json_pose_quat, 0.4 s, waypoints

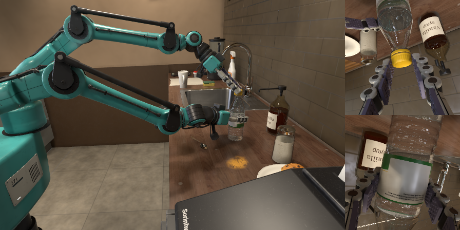R 921 188 98, 78 56 -29, -59 81 -1, 61. L 907 188 225, 66 -26 -71, 37 93 0, 30. Camera 643 -646 447, 0 93 -36, 100 -2 -4
{"right": {"position": [0.921, 0.188, 0.098], "rotation": [0.568, -0.250, 0.763, 0.181], "gripper": 0.061}, "left": {"position": [0.907, 0.188, 0.225], "rotation": [0.376, 0.171, 0.908, -0.074], "gripper": 0.030}}

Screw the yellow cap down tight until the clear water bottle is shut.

{"right": {"position": [0.920, 0.188, 0.097], "rotation": [0.565, -0.255, 0.761, 0.190], "gripper": 0.052}, "left": {"position": [0.909, 0.191, 0.223], "rotation": [0.364, 0.291, 0.876, -0.121], "gripper": 0.000}}
